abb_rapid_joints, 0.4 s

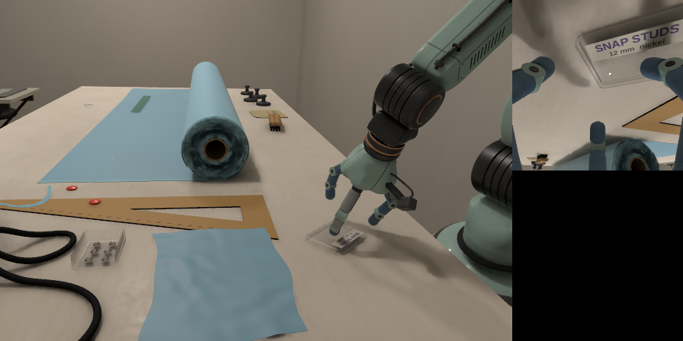R joints 29 -10 133 -24 48 41, 207 -231 37, -16 -36 -92, 62 -76 19, 88, tips 0 -52 147, 44 26 146, -45 26 147. Torso joints 154. Camera 862 49 355, -75 -57 -33, -61 79 3
MoveAbsJ [29.4,-9.9,132.7,-24.4,48.1,40.9], vmax, fine, tool0;
g_MoveTo 87.7;
Set_thumb [0.0,-52.1,147.0];
Set_index [44.5,26.2,146.2];
Set_middle [-44.8,26.0,146.5];
Set_torso [153.5];

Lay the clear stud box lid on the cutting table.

MoveAbsJ [29.5,-10.6,131.8,-23.9,49.6,39.8], vmax, fine, tool0;
g_MoveTo 123.0;
Set_thumb [0.0,-69.6,146.5];
Set_index [66.0,37.0,145.2];
Set_middle [-60.1,34.7,146.5];
